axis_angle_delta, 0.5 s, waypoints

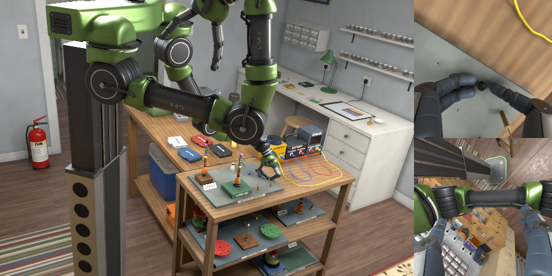R 307 -206 1678, -37 -2 -93, 93 -1 -37, 126, tips 0 -75 145, 12 74 147, -12 74 147. L 514 599 879, 8 7 -99, 95 -29 6, 21, tips 0 19 130, 12 -19 131, -12 -19 130. Base. Camera 586 -1089 1884, -22 87 -44, 96 28 8

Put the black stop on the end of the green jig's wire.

right position: 0.0 0.0 0.0; rotation: -0.87 0.48 0.08 0.1; thumb: 0.0 0.0 0.0
left position: 0.0 -0.1 -0.1; rotation: -0.75 -0.65 -0.13 0.1; gripper: 0.3; thumb: 0.0 -1.0 0.0; index: 0.0 1.0 0.0; middle: 0.0 0.8 0.0
base: 0.0 0.0 0.0
